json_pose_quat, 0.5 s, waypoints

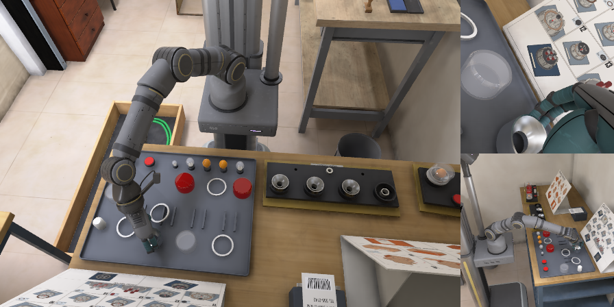R 624 -147 923, 0 1 -100, 91 42 0, 43, tips 13 11 104, 20 66 105, 5 66 105. Base. Camera 871 110 1735, -55 -8 -83, -10 99 -3
{"arm": {"position": [0.624, -0.147, 0.923], "rotation": [0.002, -0.538, -0.843, -0.003], "gripper": 0.043, "thumb": [0.013, 0.011, 0.104], "index": [0.020, 0.066, 0.105], "middle": [0.005, 0.066, 0.105]}, "base": [0.000, 0.000, 0.000]}

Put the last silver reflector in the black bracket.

{"arm": {"position": [0.600, -0.068, 0.997], "rotation": [0.000, -0.531, -0.848, -0.003], "gripper": 0.027, "thumb": [0.014, 0.022, 0.103], "index": [0.020, 0.059, 0.104], "middle": [0.005, 0.060, 0.104]}}
